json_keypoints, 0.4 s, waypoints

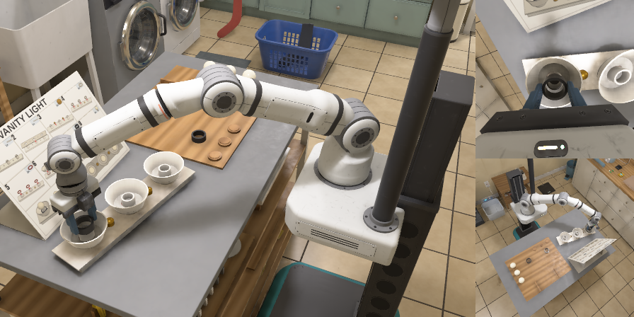R 611 467 98, 0 0 -100, -21 -98 0, 48. Base. Camera -62 1081 1015, 29 -71 -64, -92 -40 2
{"arm": {"points": [611.4, 466.9, 218.0, 618.3, 499.9, 97.9, 603.9, 433.1, 98.1]}, "base": [0.0, 0.0, 0.000]}

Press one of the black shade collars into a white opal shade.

{"arm": {"points": [612.0, 467.0, 206.2, 617.5, 495.2, 86.1, 605.4, 438.1, 86.3]}, "base": [0.1, 0.1, 0.000]}
